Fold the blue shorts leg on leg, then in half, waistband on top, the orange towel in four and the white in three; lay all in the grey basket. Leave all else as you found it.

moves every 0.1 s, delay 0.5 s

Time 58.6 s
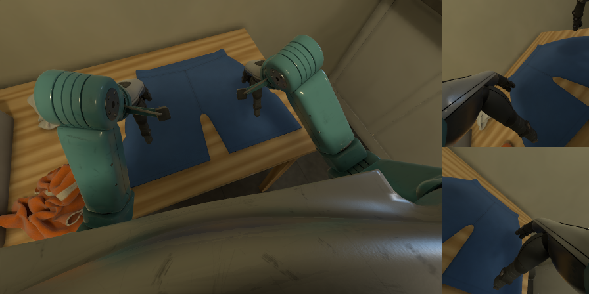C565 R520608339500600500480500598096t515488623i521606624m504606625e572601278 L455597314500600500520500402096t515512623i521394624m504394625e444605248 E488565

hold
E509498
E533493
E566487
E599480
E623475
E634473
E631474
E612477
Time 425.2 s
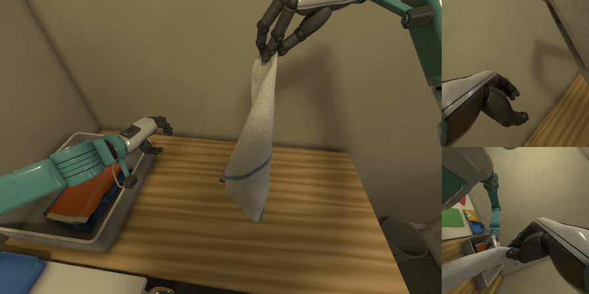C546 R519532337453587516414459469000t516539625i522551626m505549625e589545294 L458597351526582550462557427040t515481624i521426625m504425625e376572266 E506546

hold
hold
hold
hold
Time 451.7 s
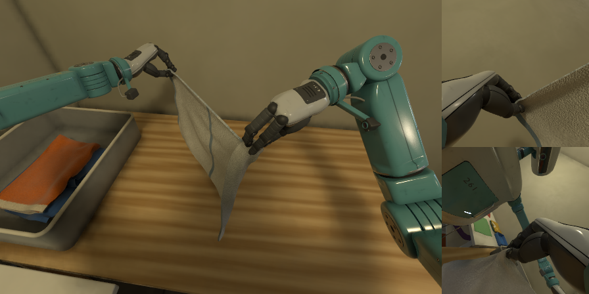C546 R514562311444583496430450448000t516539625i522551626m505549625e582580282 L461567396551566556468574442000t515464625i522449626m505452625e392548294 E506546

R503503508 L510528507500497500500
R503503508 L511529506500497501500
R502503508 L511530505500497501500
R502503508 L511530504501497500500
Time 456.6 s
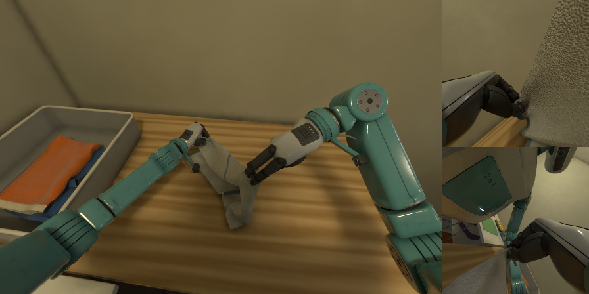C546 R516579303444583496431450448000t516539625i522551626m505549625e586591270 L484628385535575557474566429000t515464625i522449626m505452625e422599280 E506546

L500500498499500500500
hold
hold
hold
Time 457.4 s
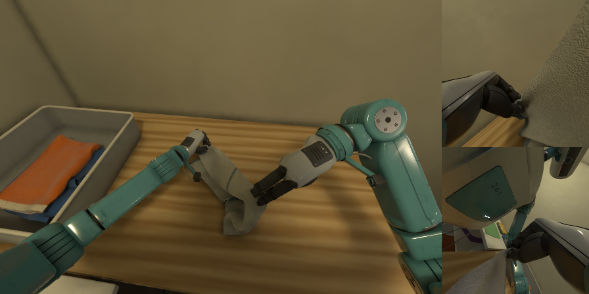C546 R518580295444583496431450448000t516539625i522551626m505549625e589594266 L486628376534578553474562426000t515464625i522449626m505452625e418600276 E506546

L510501503499507501500
L514502504499508500500
L517503503499508500500
L521504502499508501500
L523504502499508501500
L523504501499507500500
L523505500498507500500
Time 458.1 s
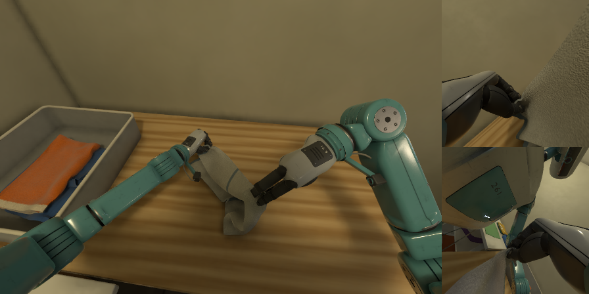C546 R518580295444583496431450448000t516539625i522551626m505549625e589594266 L488629377535578551469561427000t515464625i522449626m505452625e417598279 E506546

L525506497498508501500
L526507497498509502500
L528508496498509502500
L528508496498509501500
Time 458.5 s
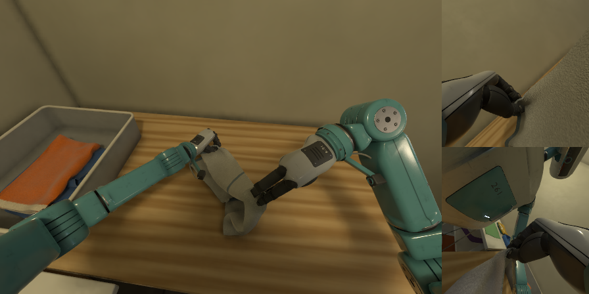C546 R518580295444583496431450448000t516539625i522551626m505549625e589594266 L497630378541579545460560431000t515464625i522449626m505452625e422592287 E506546

L525508495498509501500
L519506497498508502500
L510503498499505501500
hold
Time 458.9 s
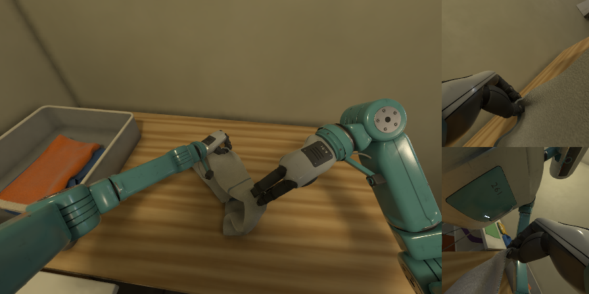C546 R518580295444583496431450448000t516539625i522551626m505549625e589594266 L507633377544581539452558434000t515464625i522449626m505452625e426588292 E506546

hold
hold
hold
hold
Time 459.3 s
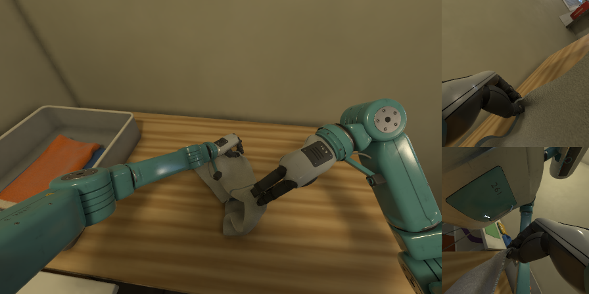C546 R518580295444583496431450448000t516539625i522551626m505549625e589594266 L517636375547583531443555439000t515463625i522449626m505452625e436582298 E506546

Lt504469486
Lt502479491i498511495m499502497
Lt501499498i499494500m499487500
Lt500514500i499482500m499480502
Lt500517500i499481500m500483500
Lt500516500i499483499m500486500
Lt500507500i499492499
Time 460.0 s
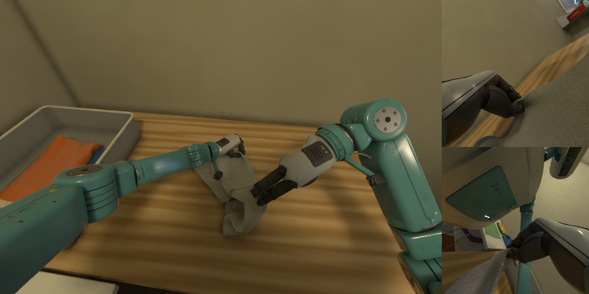C546 R518580295444583496431450448000t516539625i522551626m505549625e589594266 L518636375547583530442555440000t515464625i522449626m505452625e436581299 E506546

Lt500501500i500497500m500496500
hold
hold
Li500501500
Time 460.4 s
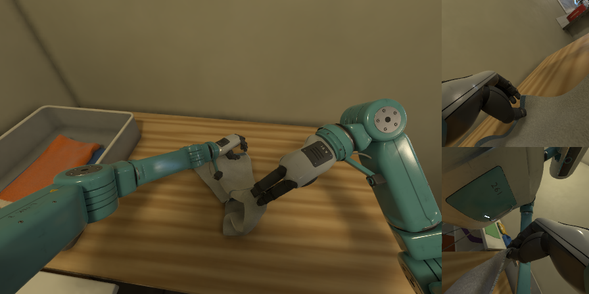C546 R518580295444583496431450448000t516539625i522551626m505549625e589594266 L518636375547583530442555440027t515475625i521433626m504433626e436581299 E506546

hold
hold
hold
L500499500
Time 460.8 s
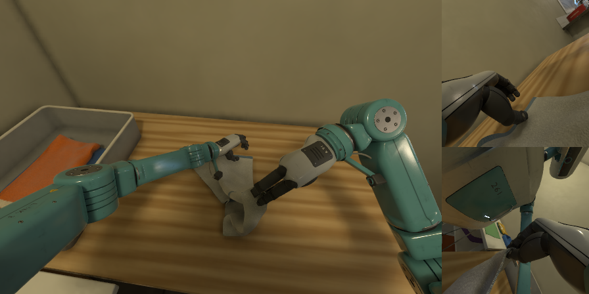C546 R518580295444583496431450448000t516539625i522551626m505549625e589594266 L518636375547583530442555440036t515478624i521427626m504428625e436581299 E506546

L497494500500501501500
L494487499500502503500
L490482498500502503500
L487481496499502503500
L486482495499502503500
L485484494500503503500
L484488492501506502500
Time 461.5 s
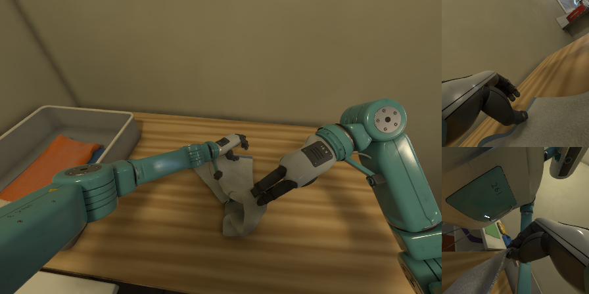C546 R518580295444583496431450448000t516539625i522551626m505549625e589594266 L517636374547583530441555440035t515478624i521428626m504428625e435580299 E506546

L481491489501510500500
L479493486501513499500
L477494483501513499500
L476494480501513499500
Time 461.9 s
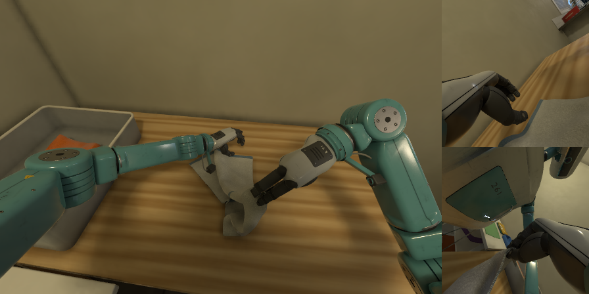C546 R518580295444583496431450448000t516539625i522551626m505549625e589594266 L512628373544585528437552442035t515478624i521428626m504428625e426573302 E506546

L475494478501513499500
L474494476501513499500
L474495475501513499500e475493489
L474496474502513499500e476494488
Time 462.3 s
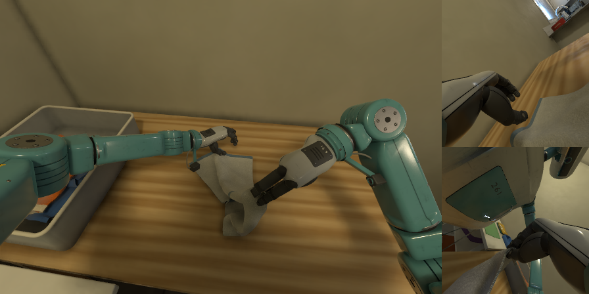C546 R518580295444582496431450448000t516539625i522551626m505549625e589594266 L505624368546585524430552451035t515478624i521428626m504428625e417565303 E506546

L474496474502512499500
L475496475501512499500
L477497476501513499500
L479498478501513499500
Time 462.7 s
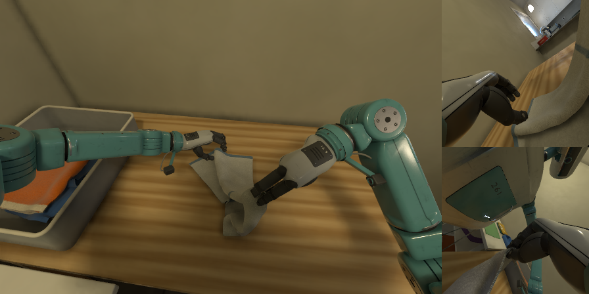C546 R518580295444582496431450448000t516539625i522551626m505549625e589594266 L494621359551584517423554466035t515478624i521428626m504428625e407559301 E506546

L481498480501513499500
L484499483501513499500
L487499487501512499500
L492500493501508500500
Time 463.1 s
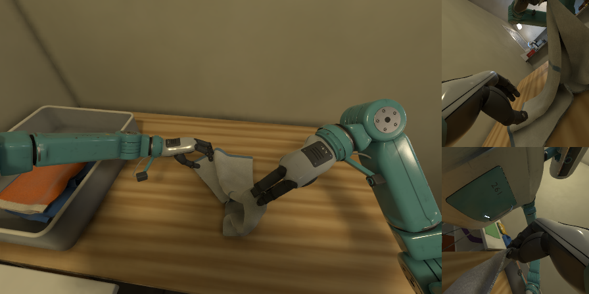C546 R518580295444582496431450448000t516539625i522551626m505549625e589594266 L483619348555583510419556481035t515478624i521428626m504428625e397557296 E506546

hold
hold
L501500500
hold
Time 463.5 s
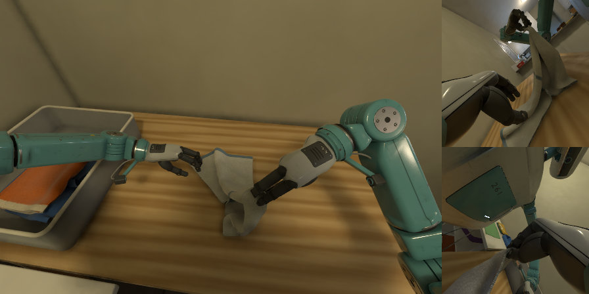C546 R518580295444583496431450448000t516539625i522551626m505549625e589594266 L475618339557582501418557498035t515478624i521428626m504428625e393555294 E506546

hold
hold
L501500500
hold
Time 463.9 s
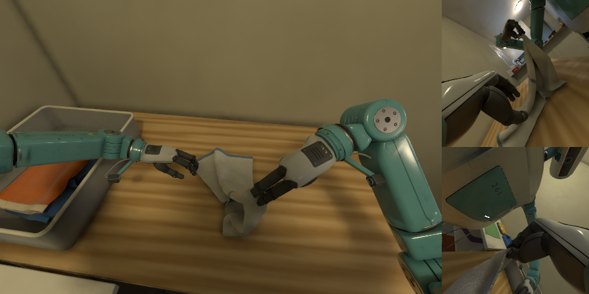C546 R518580295444583496431450448000t516539625i522551626m505549625e589594266 L473618337557582497418557505035t515478624i521428626m504428625e393554294 E506546

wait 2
R496498499500499500500 L497500499495495498500
R491496499 L494499498489489496500
R485494499500499500500 L491499497487487496500
R483494499500499500500 L491499497487488496500
R482494499500498500500 L490500497487488496500
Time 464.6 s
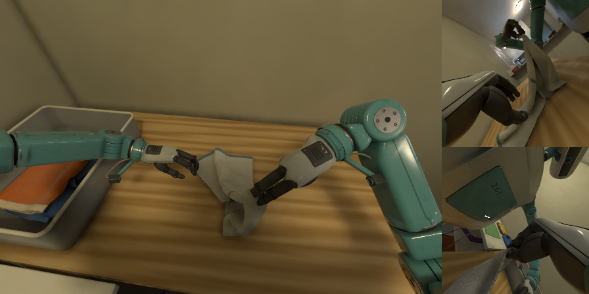C546 R518580295444583496431450448000t516539625i522551626m505549625e589594266 L474618337557582497418557504035t515478624i521428626m504428625e393554294 E506546

R480494499 L488500496487487496500
R478494499500499501500 L487499495487487496500
R478494498500499501500 L487498495488487496500
R480496499500499500500 L486499494488488496500
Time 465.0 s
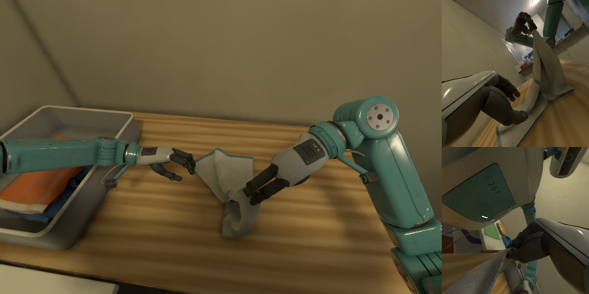C546 R513578295444583495432450447000t516539625i522551626m505549625e587594268 L471618336562579494422560484035t515478624i521428626m504428625e390555291 E506546

R481498500500499500500 L486499494487488496500
R481499500500499500500 L485499494487488496500
R481500499500499500500e494494508 L485499494487487496500
R481500500e500491509 L485499494487487496500
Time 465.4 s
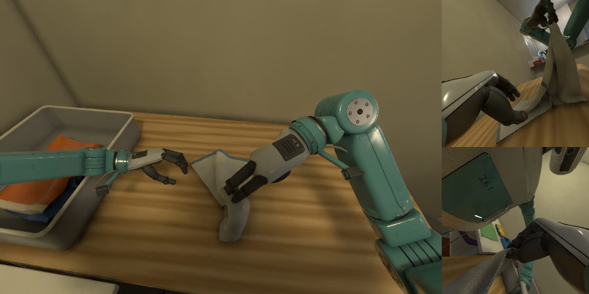C546 R505576294444582494433450445000t516539625i522551626m505549625e581593272 L466617334567573492431559459035t515478624i521428626m504428625e384556285 E506546

R481501501e501489509 L485499494487488496500
R480502501500499501500e499489509 L486498494488488496500
R480502500e498489509 L486498494488487496500
R480502500e497490509 L486499494487487496500
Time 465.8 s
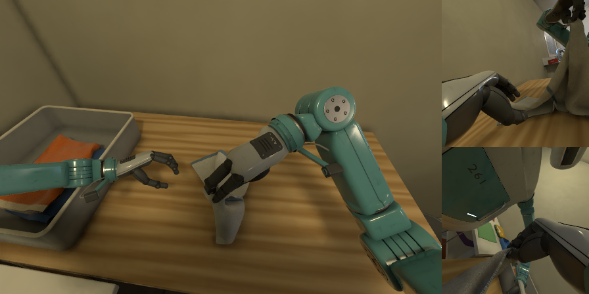C546 R496575294444582492434450444000t516539625i522551626m505549625e575592275 L461616332573568491443553437035t515478624i521428626m504428625e378556278 E506546

R482502500501499500500e493493508 L487499495487488496500
R484503501 L488499495487488496500
R485502501 L489499495488488496500
R488502500 L490499495488488496500
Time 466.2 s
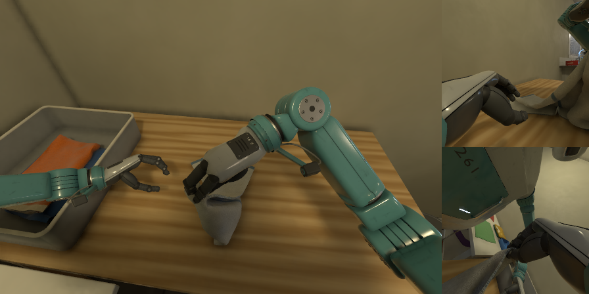C546 R488576294444582492435450443000t516539625i522551626m505549625e575588279 L455616329578562493460542419035t515478624i521428626m504428625e373554271 E506546

R491502500500499500500 L491500496487487496500
L493500498487487496500
L495500498488489497500
R500500500 L497500498493493498500
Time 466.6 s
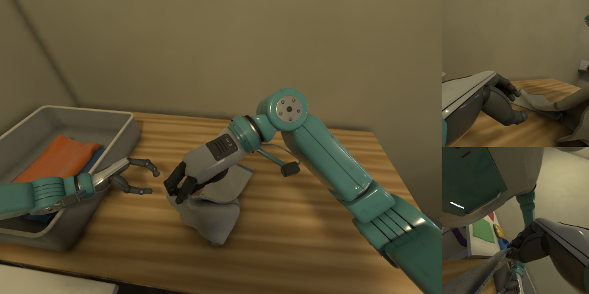C546 R480577295444582492435450442000t516539625i522551626m505549625e572584282 L449615327583556497478527406035t515478624i521428626m504428625e370553264 E506546

hold
hold
hold
hold
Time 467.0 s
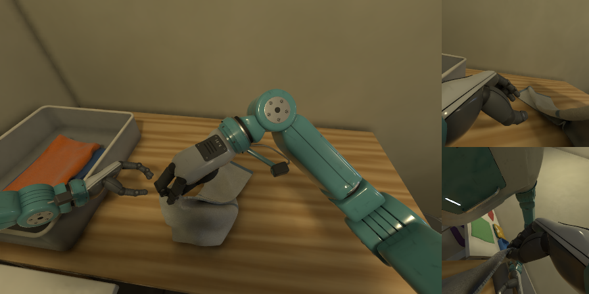C546 R477577295444582491436450442000t516539625i522551626m505549625e569584283 L446615326586551502497509400035t515478624i521428626m504428625e367551258 E506546

hold
hold
hold
hold
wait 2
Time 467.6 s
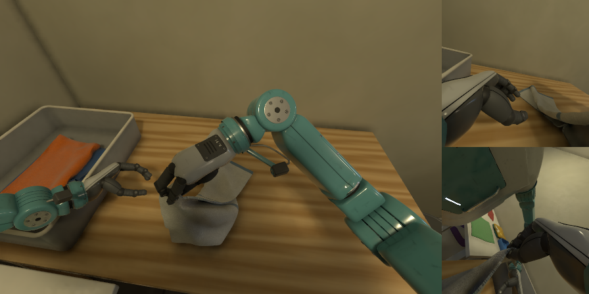C546 R477577295444582491436450442000t516539625i522551626m505549625e569584283 L445615326586550504501505400035t515478624i521428626m504428625e367551257 E506546

L501501496499501501500
L502504492499502501500
L502506489499503502500
L503507487499503502500
L503508485499503502500
L504509483499503501500
L505509483499503501500
L505510482499503502500
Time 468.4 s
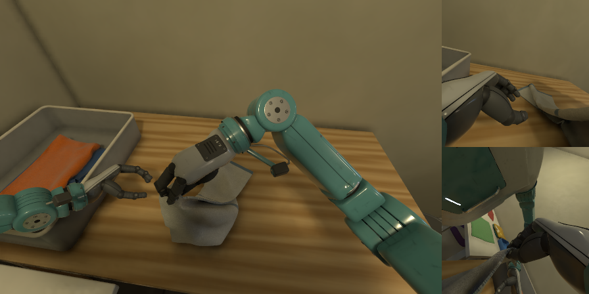C546 R477577295444582491436450442000t516539625i522551626m505549625e569584283 L446616323586551502499504400035t515478624i521428626m504428625e366551256 E506546

L504510483499503502500
L504509483499503502500
L504508484499503501500
L504508486499503501500
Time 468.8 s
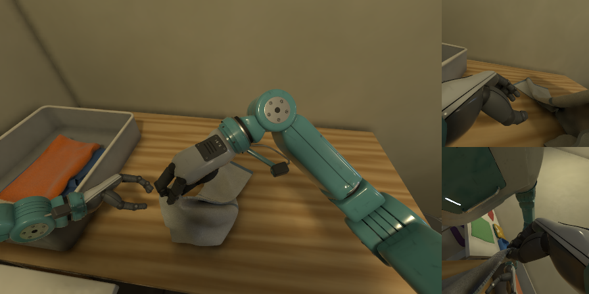C546 R477577295444582491436450442000t516539625i522551626m505549625e569584283 L447619317585553497495503400035t515478624i521428626m504428625e366551255 E506546

L503506489499503502500
L502504492
L501502496500501501500
L501501499
